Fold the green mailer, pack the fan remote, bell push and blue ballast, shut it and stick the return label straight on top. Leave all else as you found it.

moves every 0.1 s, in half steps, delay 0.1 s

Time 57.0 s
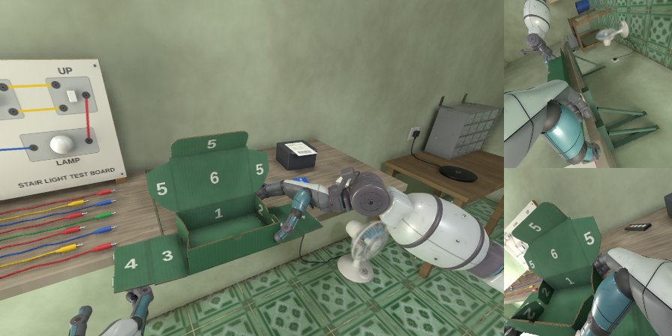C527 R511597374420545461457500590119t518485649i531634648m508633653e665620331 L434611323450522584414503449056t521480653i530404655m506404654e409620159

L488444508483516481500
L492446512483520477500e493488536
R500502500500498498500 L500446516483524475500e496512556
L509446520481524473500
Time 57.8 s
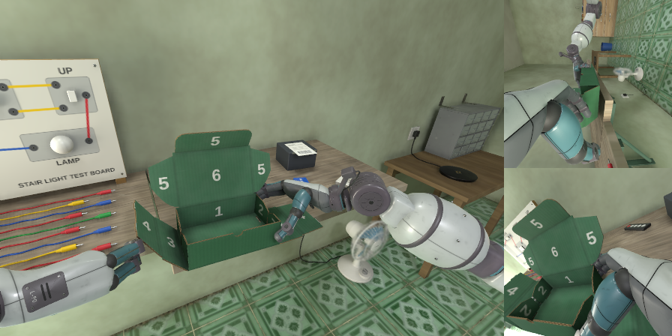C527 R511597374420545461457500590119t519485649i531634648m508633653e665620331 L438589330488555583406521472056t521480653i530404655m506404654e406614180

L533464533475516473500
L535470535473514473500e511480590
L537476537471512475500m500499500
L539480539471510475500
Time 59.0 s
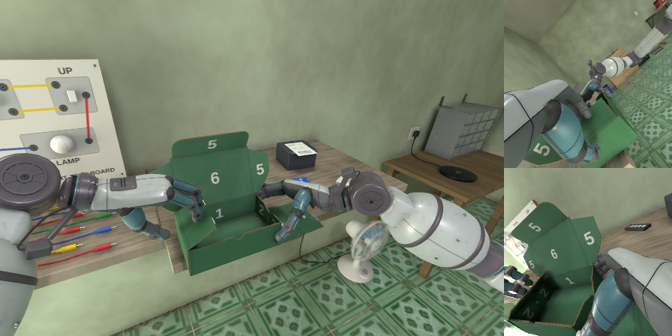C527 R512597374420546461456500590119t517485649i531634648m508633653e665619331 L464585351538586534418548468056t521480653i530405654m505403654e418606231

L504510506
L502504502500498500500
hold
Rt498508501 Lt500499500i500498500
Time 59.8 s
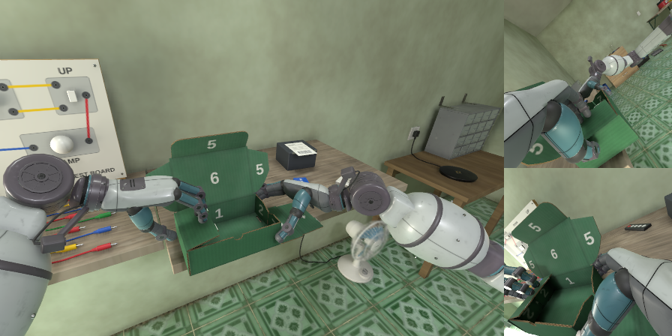C527 R511597374420546461456500590119t517483649i531635648m508635654e665619331 L466588353537588530418547466051t522477653i530404654m505407654e420605234

Ri500499500m500499500 L510516508488496516500t500496500m500505500
Rm500498500 L508520508487496520500t500496500i500504500m500505500
Rt500502500 L506520506487496522500t500501499i500504500m500505500e504464514
Rm500497500 L506522506487498526500i500504500m500499500e506462514
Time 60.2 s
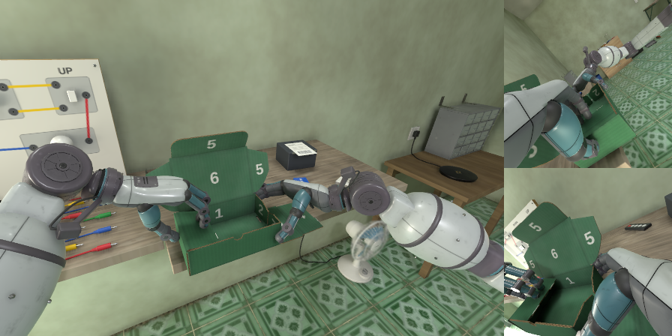C527 R511597374420546461456500590119t517483649i531635647m508636653e664619331 L467591354526594523414534461043t521474654i530409654m506412654e421601237

Ri500498500 L504520504487498524500t500501500i500504500e506464512
Rt500502500 L502518502489498522500i500504500e506474510
Rm500497500 L498516500491498518500t500494500i500502500m500503500
R500500500i500497501m500496500 L496514500494498514500
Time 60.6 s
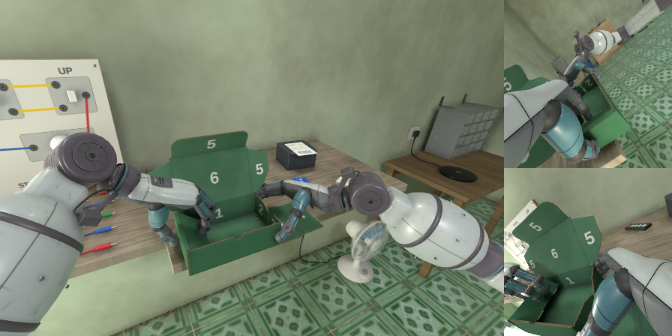C527 R511597374420546461456500590119t517483649i531635647m508636653e664619331 L467595354511598516411517457043t521475653i530414654m505410654e422594239

Rt500502501m500496501 L496512500496498510500t500494499i500502500m500504500
Rt504499500i499509496m498497500 L496512500496498508500t500496499i500503499m500504499
Rt504502501i499508497m498496501 L496508498496500506500i500504500m500503500
Rt503504502i499506498 L496508498498500506500t500498500
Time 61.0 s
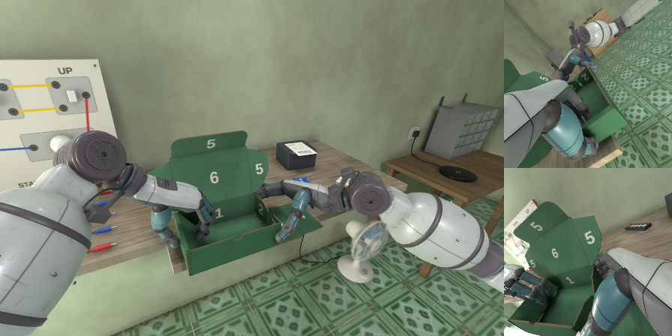C527 R511597374420546461456500590119t519482648i530639645m507636652e664619331 L466597354504599512411509456033t522469652i530415654m506416654e423592241

Ri500498501 L496506500t500498500m500502500
Rt499505501i500499500m500494501 L496506498t500497500i500503500
L496504498m500503500
Rt498504501i500502500 L496504498t500498500i500503499
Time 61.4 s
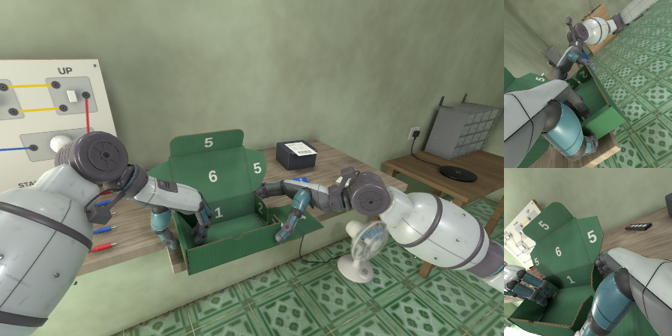C527 R511597374420545461456500590119t520482649i530641644m506636652e664619331 L466598353502599512411507456029t522466652i530417654m506417654e423592240

Rt499506502i500500501 L496504498t500498500i500503499m500503500
Rt498508502i500498501m501493501 L496504498t500497499i500504499
Rt498507502i500498501m501494501 Lt500496499m500503499
Rt498505501 L498500500t500496499i500505499
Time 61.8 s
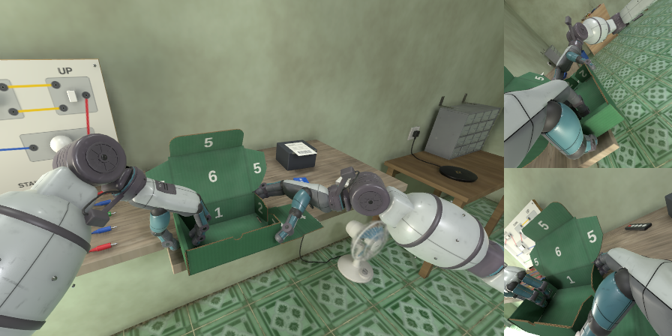C527 R511597374420546461456500590119t519482649i530641645m507636652e664619331 L465599353502599512411507456023t522463652i530419654m506420654e422592240

Ri500501500 Lt500496499m500503499
R500500500 L500500500t500496499i500505499
Lt500495499i500505499m500503499
R502498496m500495501 L500500500500500498500t500494499i500505499m500503499
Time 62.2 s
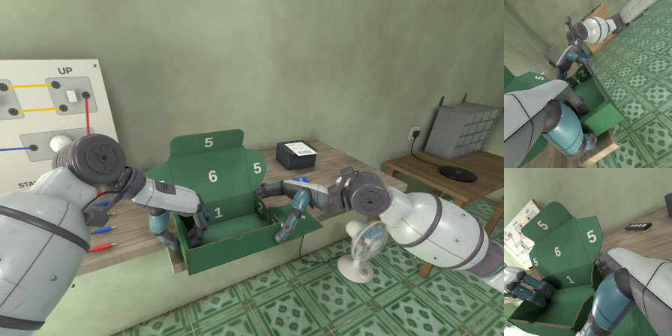C527 R511597374420546461456500590119t518482648i530642645m507636652e664619331 L465599353502599512411507456019t522461651i530422653m505422654e422592240

R504498496t498504501 Lt500493499i500505499
L498498500500500498500t500493499i500505499m501503500
Rt499504501 L498498500502500496500t500492498i500506498m501504499
L498498498504500490500t500491498i500508498m500505499
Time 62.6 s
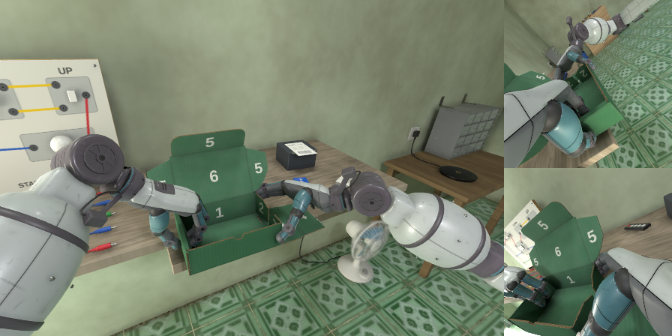C527 R512597374420546461457500590119t518482648i530643645m507636652e665619331 L465599353504599512411508456014t522458651i530424653m506423654e422593240

L496498498506500488500t500490497i500508498m500505499
L496498498506500486500t501489497i500508498
L498498500506500486500t501488497i499509498m500505499
L500498500504500488500t501488496m500505498
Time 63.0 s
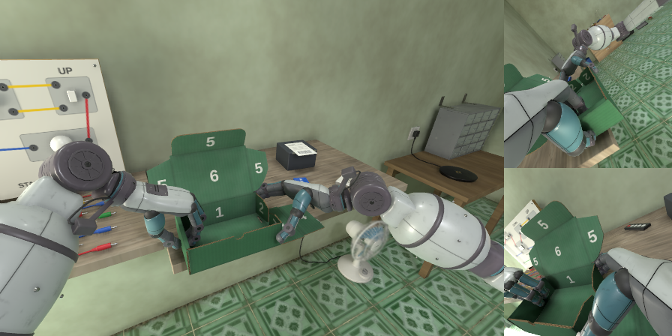C527 R512597374420546461457500590119t518482648i530643645m507636652e665619331 L464598353512598516412518456009t522456651i530427653m506426654e421596238

L500500500502500492500t501487496i499509497m500506498
Lt501486495i500508497m500505498
Rt499505502m501494502 Lt501485496i500509497
Lt501484495i500510497m500506498
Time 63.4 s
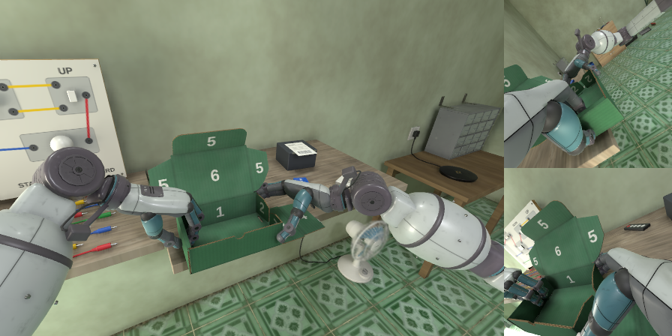C527 R512597374420546461457500590119t517482648i530643645m507636652e665619331 L464598353516597517413522457005t522454651i529430653m506428653e420599236

Lt502483494i500511496
Lt502481493i500512495m501508497
Rt501503501i501501499 Lt502480493i500513495
Rt501502501m500495501 L502500500500500502500t502479492m501508497
L504500502498500506500
L504500502494500514500t502477491i499514494
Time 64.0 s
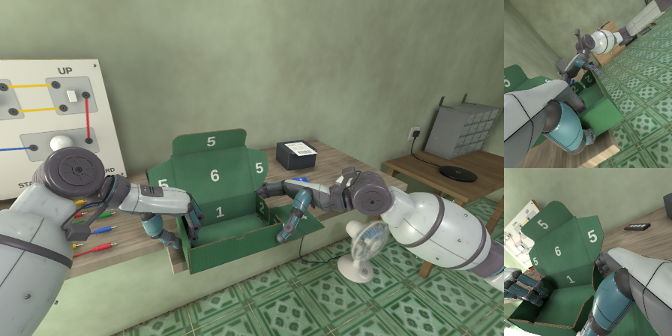C527 R512597374420546461456500590119t517482648i530643644m507636653e665619331 L464598353516597517413522457004t522454651i530430653m506429654e420599236

Rt500504501 L506500502489500522500
L508502502489500524500t502475490i499515494m500509496
L508502502491500520500
Rt500505502i500499501 L504502502494500514500t503473489i500516494e506474508
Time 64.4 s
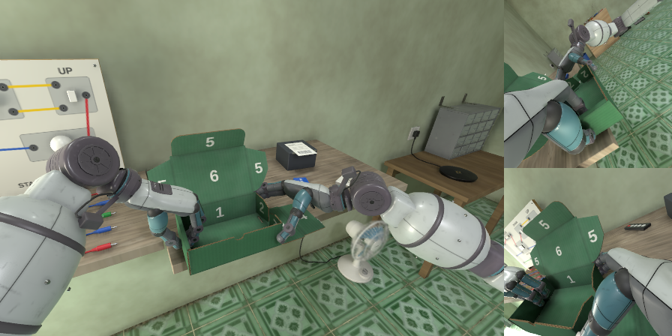C527 R512597374420546461456500590119t518481648i530644644m507636653e665619331 L464599353504599512411509456004t522454652i529431653m506430653e422594240

Rt500506502i500498501m501494501
hold
hold
Rt500505501
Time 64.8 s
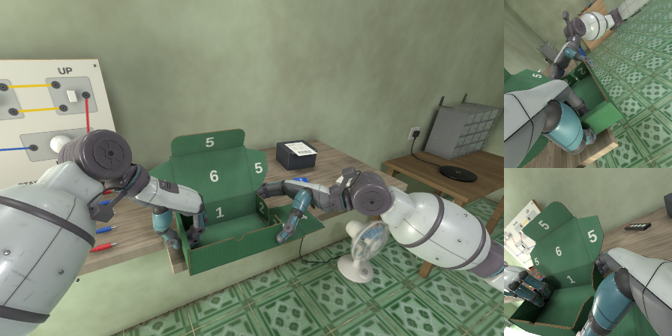C527 R512597374420546461456500590119t518482648i530643644m507636652e665619331 L465599353498600509410502456004t522455652i530431653m506430653e423590241

Lt501484495i499508497m500504499
R500498498 L500498500t500499500i500501500m500501500
Rt499506502 Lt500501500i500499500m500499500
Rt499507502
Lt500500499i500499499m500499499
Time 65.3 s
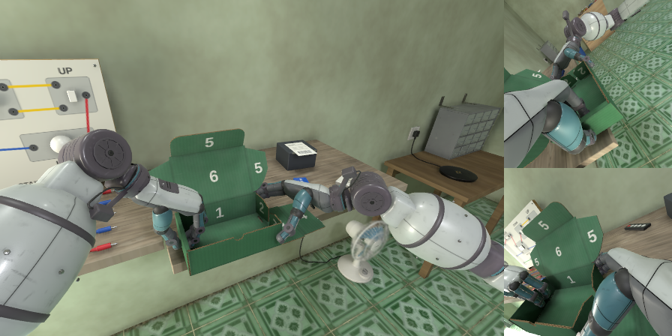C527 R512597374420546461456500590119t518482648i530642644m507636652e665619331 L465599353498600509410502456007t522457653i530430654m506430654e423590241

Rt499506502 Li500499500m500499500
Lt500503499i500496500m500495500
Lt499507501i500491501m500491501
Lt499508501
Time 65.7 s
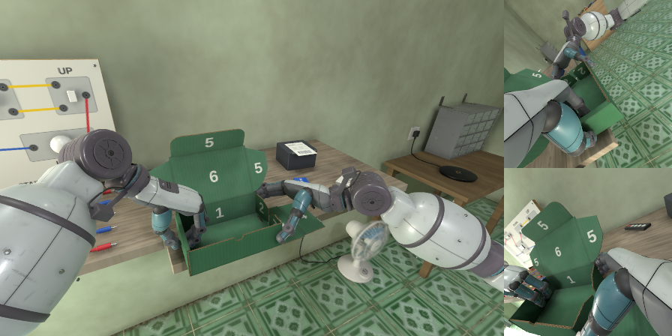C527 R512597374420546461456500590119t517482648i530642644m507636652e665619331 L465599353498600509410502456012t522459652i530427653m506426653e423590241

Lt499504501
Rt499505501
Li500499500
Rt499504501
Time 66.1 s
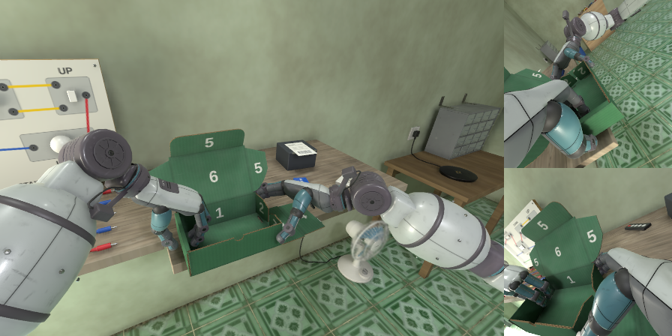C527 R512597374420546461456500590119t517482648i530642644m507636652e665619331 L465599353498600509410502456025t521465653i530420654m506420654e423590241

Rt499505502 L500498498
hold
hold
hold
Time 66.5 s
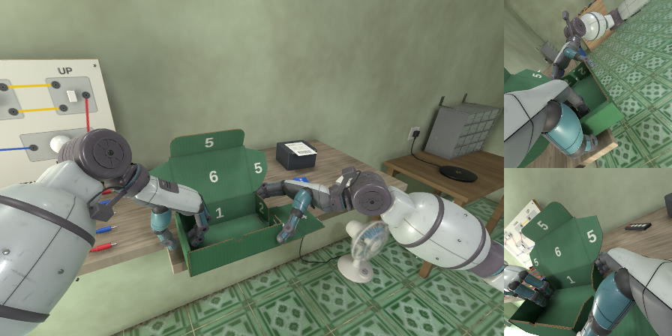C527 R512597374420546461456500590119t517481648i530642644m507636652e665619331 L465599353498600509410502456025t521465653i530420654m506420654e423590241

Rt500505501 L500488500
Rt501504501i500501500m500495501 L500472500
L500446500498500500500
Ri499500500 L500426500
R500500500t500505502 L498420500496498502500
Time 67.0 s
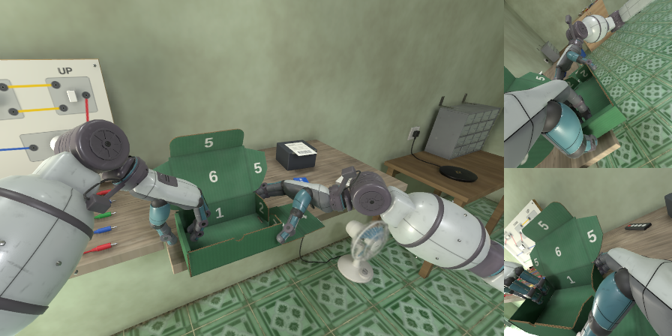C527 R512597374420546461456500590119t517481648i530643644m507636652e665619331 L464593353498600508410502456025t521465653i530420654m506420654e424587242

L494430498e514450514
L486454494
L478478489
L476502489
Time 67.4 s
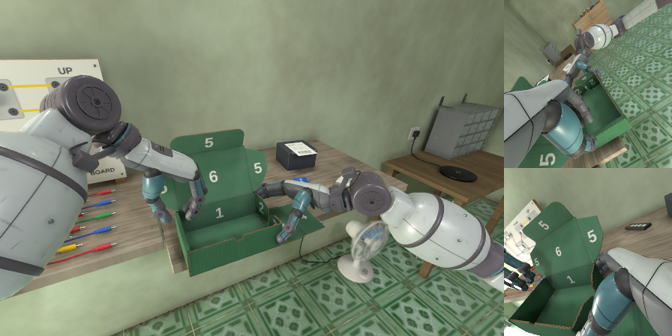C527 R512597374420545461456500590119t518481648i529643644m507636652e665619331 L463579352497600507411501455025t521465653i530420654m506420654e426579245

Rt500504501i501500500 L482514491
L490524496
L494528498
L498530500
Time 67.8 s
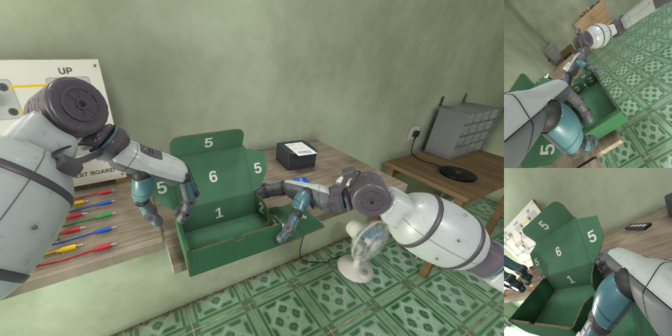C527 R511597374420546461456500590119t518481648i530643644m507636652e665619331 L460581350497600507411501455025t521465653i530420654m506420654e425580243

Rt500505502i500499500 L500528500
L502524500
Rt500506502 L500522500
L500522502i500497501
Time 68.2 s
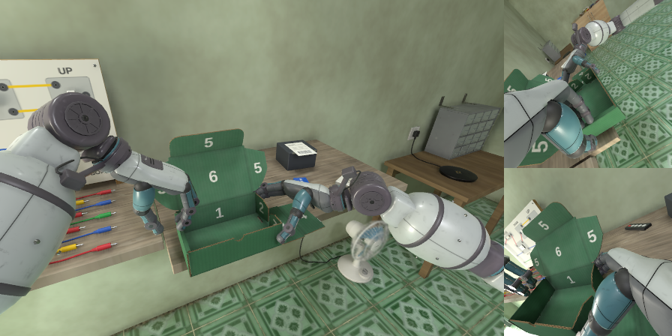C527 R512597374420546461456500590119t518481648i530642644m507636652e665619331 L459585350497600507411501455024t521465653i530422653m506420654e424583242

L498522502i500495502
Li500493503
L500516504498500502500i500492503m500498501
Ri499500501m501494501 Li500491503
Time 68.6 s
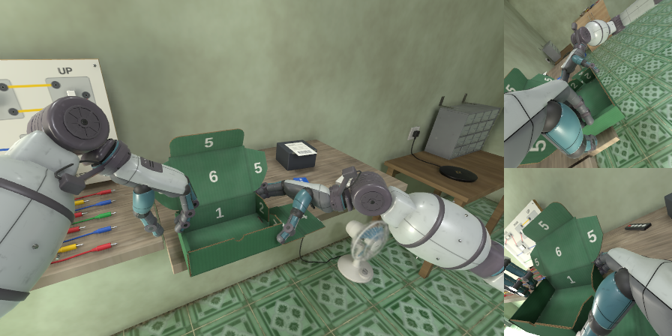C527 R512597373420546461456500590119t517482648i530642644m507636652e665619331 L459586350498600507411501455022t521465653i530424653m506421654e423584241

Li500489503m500498501
L500518504i500488503m500498502
Rt500505501i500499500 L502524504i500487503m500498502
Rt500504501m501495501 L502530504i500487503
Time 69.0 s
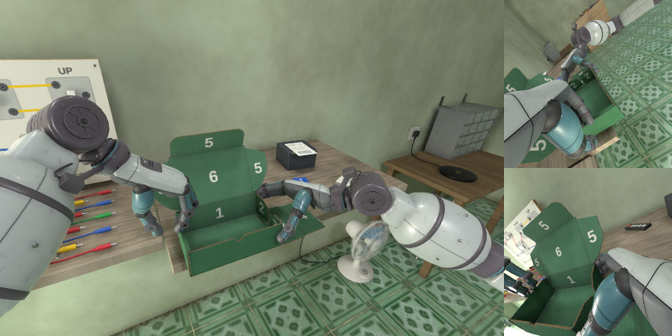C527 R512597373420546461456500590119t517482648i529643645m507636652e665619331 L459586350498600507411501455022t521465653i530424654m506420654e423584242

Rt501503501i500500499 L502534504i500486503m501497501
Rt501504501 L502538506i500485503
Rt500505502i500499501m501494501 L502540506i500483503m501496502
Rt500506502i501498501 L502540506i501482503m500496502
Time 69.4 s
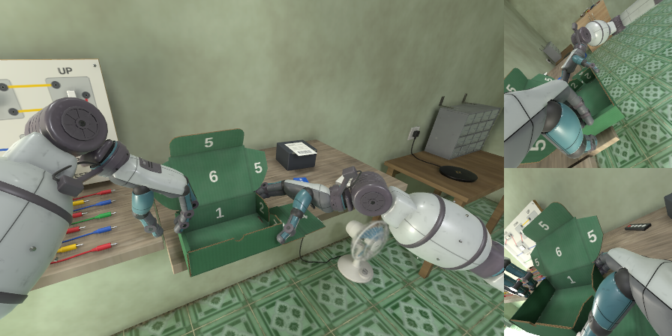C527 R512597373420546461456500590119t517482648i529643644m507637652e665619331 L459587350498600508411502455022t521465653i529425653m506421654e423585241

Rt500507502m501493501 L502542506i501481503
Li501480504m500495503
Rt500506502 Li501478504
Li501477504
